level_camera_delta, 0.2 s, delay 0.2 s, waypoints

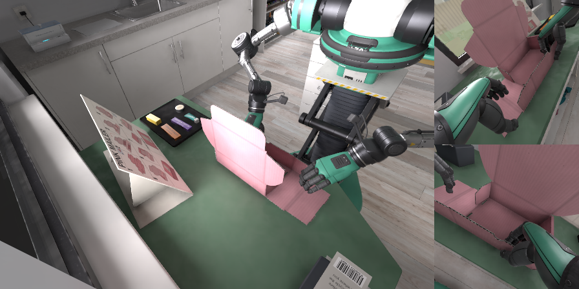R 106 623 589, 27 96 -8, -66 13 -74, 0, tips 15 40 124, 20 52 124, 5 52 125, -12 51 121, -28 50 109. L 250 595 412, -18 97 14, 96 14 22, 60, tips 15 -9 124, 21 -84 125, 4 -85 125, -13 -84 122, -28 -87 110. Base. Camera 643, -6 71 70, 100 9 0

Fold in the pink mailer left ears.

R501509501501500499501t503528487i500487495m500492497r501499500l500500500 L561502544501500498499t500500500i500500500m499501500r500500500 B500500500
